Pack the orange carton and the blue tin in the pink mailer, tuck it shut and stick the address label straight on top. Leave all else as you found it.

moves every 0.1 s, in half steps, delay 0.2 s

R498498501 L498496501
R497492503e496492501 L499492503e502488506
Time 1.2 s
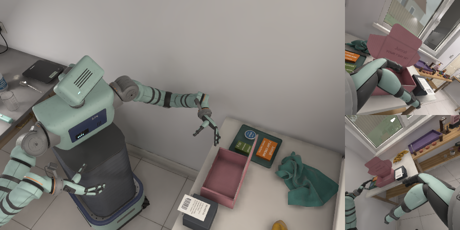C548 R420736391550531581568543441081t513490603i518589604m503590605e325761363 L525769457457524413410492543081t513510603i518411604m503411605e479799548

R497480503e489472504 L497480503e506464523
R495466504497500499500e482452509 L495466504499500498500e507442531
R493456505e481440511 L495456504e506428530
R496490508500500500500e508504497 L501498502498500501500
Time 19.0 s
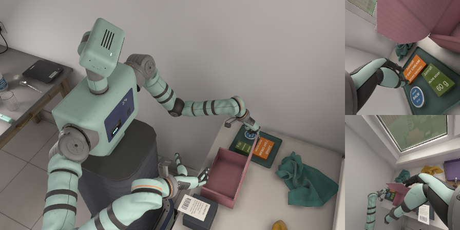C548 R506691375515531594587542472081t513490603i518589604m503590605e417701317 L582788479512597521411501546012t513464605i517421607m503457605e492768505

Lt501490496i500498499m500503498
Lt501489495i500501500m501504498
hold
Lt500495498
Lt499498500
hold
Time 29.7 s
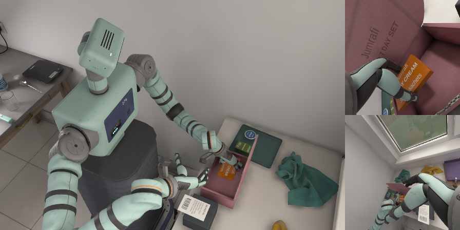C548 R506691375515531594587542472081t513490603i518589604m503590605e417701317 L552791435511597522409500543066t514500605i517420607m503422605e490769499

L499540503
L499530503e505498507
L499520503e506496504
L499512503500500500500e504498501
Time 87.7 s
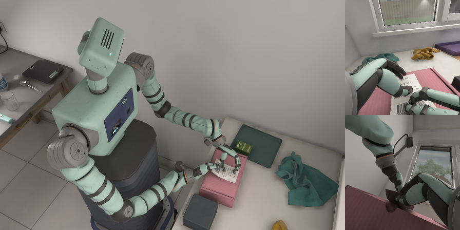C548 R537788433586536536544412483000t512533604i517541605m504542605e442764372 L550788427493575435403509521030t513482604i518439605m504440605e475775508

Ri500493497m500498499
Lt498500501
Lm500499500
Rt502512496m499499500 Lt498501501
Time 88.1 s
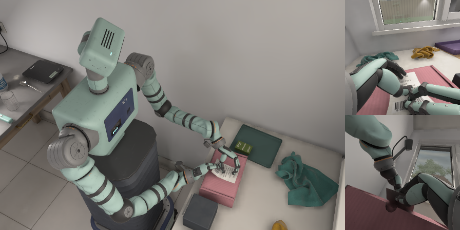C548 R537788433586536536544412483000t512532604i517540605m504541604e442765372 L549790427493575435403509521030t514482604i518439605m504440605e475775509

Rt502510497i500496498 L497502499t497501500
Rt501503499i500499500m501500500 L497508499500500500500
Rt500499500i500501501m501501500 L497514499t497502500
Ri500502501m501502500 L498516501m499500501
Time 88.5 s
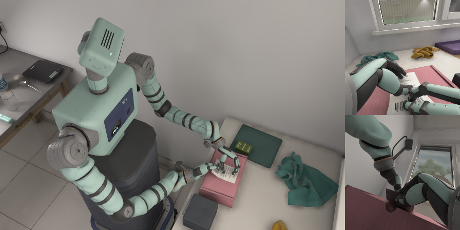C548 R537788433586536536544412483000t512531605i517540605m503540604e442765372 L549790427493575435403509521029t514481605i518439605m504439605e475775509

R499496498t501499500i500503501m500503500 L497516499t496502500
R501496497t501499500i500503501m500503500
R501496497t501496499i499507500m500507500 L499516498t495502500m498500502
R502494499t502495499i500508500m500508501
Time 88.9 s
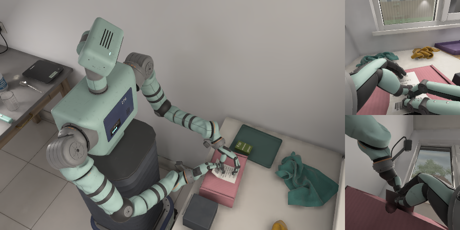C548 R537787433586536536544412483002t511528605i517542605m504542604e442764372 L549790427493575434403510521029t515481605i518439605m505439604e475774509

Rt502496499i501511501m499507501 Lt494502500
R501496497t502497499i501506500m499506501 Lt494502500m497499503
Ri501505500m499506501
Rt502501500m499505502 Lt494502500
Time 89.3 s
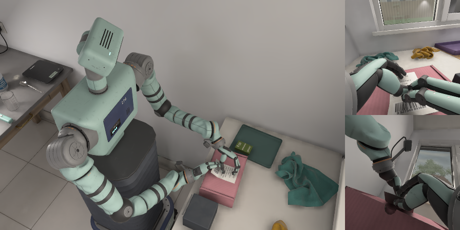C548 R537787433586536536544412483013t511522604i517548605m504548604e442764372 L550790427493575434403510521030t514482605i518439605m504440604e476774509

Rt502502500i501504501m499505502 Lt494502500m497498503
Rt501503500i501504501
Rt501503500i501504501m500504502 Lt494502499m497497503
Rt501503500m500504502 Lt494502499
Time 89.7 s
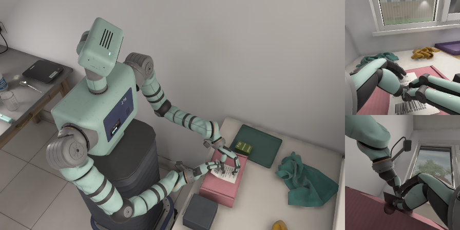C548 R537787433586536536544412483017t513521604i518551605m503552604e442764372 L550790427494575434403510521029t513482605i518439605m504441605e476774509

R501496502t501503500i500504501 Lt494502499
R499494503 Lm498496503
R489492506 L496516499t495503500
R478490510t502503499 L496510499
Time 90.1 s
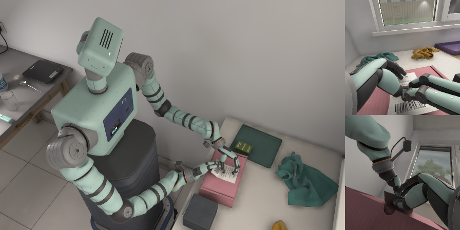C548 R537787433586536536544412483017t513523605i518552605m503553605e442765372 L550790427494575434403510521029t512481604i518439605m503441605e476774509

R464490513t500502500i500501500m500499500 L492500503t495504500m498495503
R457490515t499502500i500498500m500497499 L487488505500500500500t496504500
R450482514 L473486507498500494500t498503500m498497501
R446472509i500498500e462508482 L460490512494502489500t503499500m500500499
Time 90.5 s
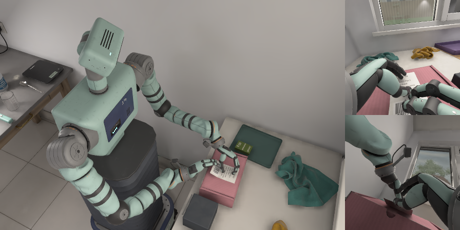C548 R531785435586536536544412483017t513525604i518555606m503555606e438766371 L549789428494575434403510521032t509483604i518439605m503438607e475775509

R446454496e461502469 L460502514494502489500t504498501m502503498
R453440481e461498461 L472514510497500492500t504498500m502503498
R463432468e465492455 L485518505499500496500
R472432463e471486455 L494516502
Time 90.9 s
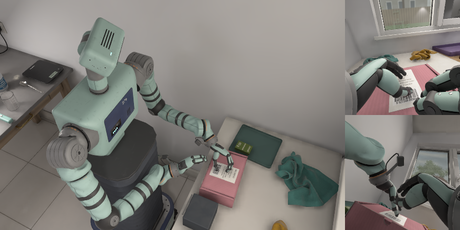C548 R520778435586537536544412483014t513526604i518553606m503553606e429769367 L542789430498573432404517521032t511483604i518439605m503438606e467776513

R480446469e481488464 L500514500
R486466479e488492477
R494482489 L499512498t498502501m499501500
Li500501500m499500500
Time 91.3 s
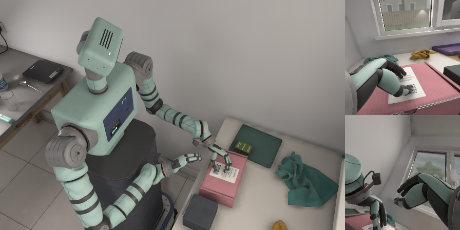C548 R515766429586536536544412483014t513526604i518552606m503553606e423766358 L541791431499573431404519521029t515481604i518439605m504438605e465776514

Lt498498500i500504499m499502500
Lt498495499i500505499m499503500
hold
Lt498497500i500501500
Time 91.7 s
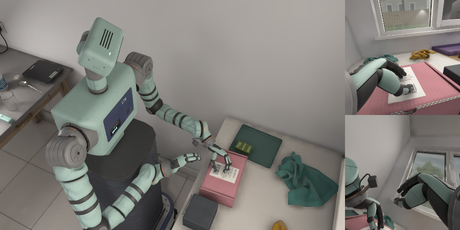C548 R514764428586536536544412483014t513526604i518552606m503553606e422766356 L541791431499573431404519521028t516480604i518441605m504438605e465776514

Lt498500500i500499500
Lt498502501i500498501m499502501
R503498501 Lt498503501
Lt498504501i500498500
hold
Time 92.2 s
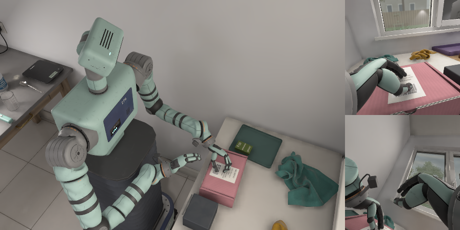C548 R514764428586536536544412483014t513526604i518552606m503553606e422766356 L541791430500573431404520521023t515476604i518442605m505438604e465776514

R502498499
Lt498505500i500499500
Lm499501501
R497498499t500494500i500505500m500505500 L499506498t498507501i500497501m499499501
R495498498t500489500i500511500m500511500 L500498500t498514502i500490501m499492502
R490496497t500484500i500516500m500516500 L501480502t498520502i500483501m499487502
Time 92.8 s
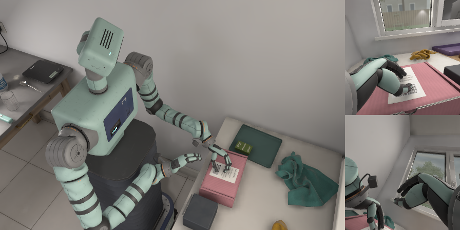C548 R514764428586536536544412483014t513526604i518553606m503553605e423766356 L541791430500573431404520521025t515477603i518440605m505439604e465776514

R485492495t500482500i500518500m501517500 L502456506t498521500i500483499m499482500
R478492493t500482500i500518500m501517500 L503436514t499515499
R476490492t500487500m500512500 L504424524
R476490493 L505420532t500503500i500498500
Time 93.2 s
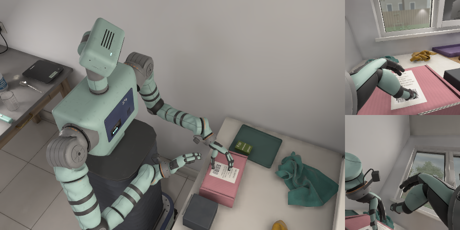C548 R512763427586536536544412483050t513508605i518571606m503571606e421766355 L541785431499573432404518521061t513497605i518423606m503424606e466776514

R479492495 L508420535
R483494493 L509434531
R488494496 L505454521
R490496497 L502474512
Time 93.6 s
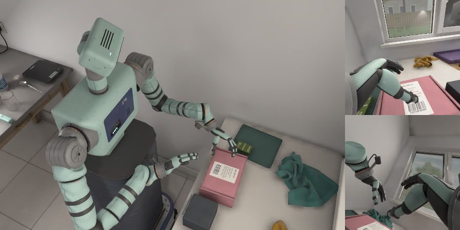C548 R507762425586536536544412483069t512498605i518580606m503580606e417765353 L543768438499573432404518521070t513502605i518419605m503419605e472774518

L499488504
hold
hold
hold
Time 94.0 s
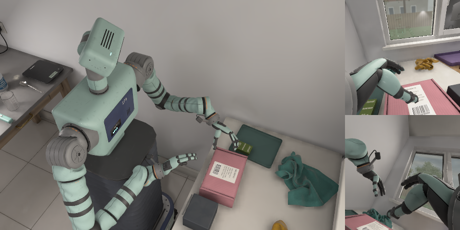C548 R506762424586536536544412483070t512498605i518580606m503580606e415765352 L544764440499573432404518521070t513502605i518420605m503419605e475773520

hold
hold
hold
R496496501
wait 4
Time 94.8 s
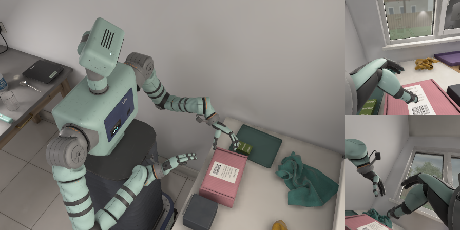C548 R506761424586536536544412483070t512498605i518580606m503580606e415765352 L544764440499573432404518521070t513502605i518420605m503419605e475773520

hold
hold
hold
hold
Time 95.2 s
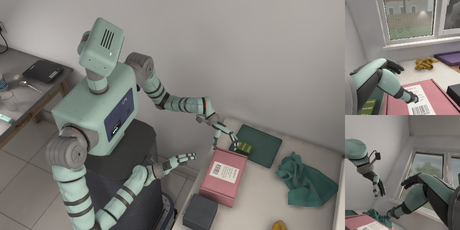C548 R506761424586536536544412483070t512498605i518580606m503580606e415765352 L544764440499573432404518521070t513502605i518420605m503419605e475773520

hold
hold
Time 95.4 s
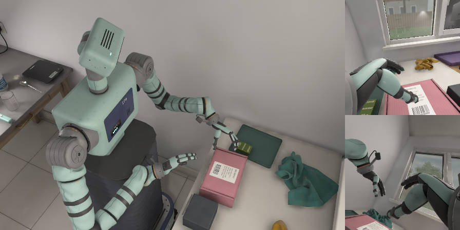C548 R506761424586536536544412483070t512498605i518580606m503580606e415765352 L544764440499573432404518521070t513502605i518420605m503419605e475773520

hold
hold
R498498501
done
